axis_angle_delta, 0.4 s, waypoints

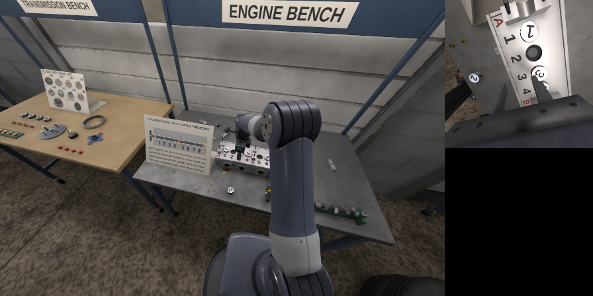R 537 207 149, 1 0 -100, 100 -1 1, 51. Base. Head 14 48. Camera 17 174 777, 64 16 -75, 25 -97 0

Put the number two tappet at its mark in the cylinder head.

position: -14.6 1.0 -5.5; rotation: -0.13 0.98 0.12 0.2
base: 0.0 0.0 0.0
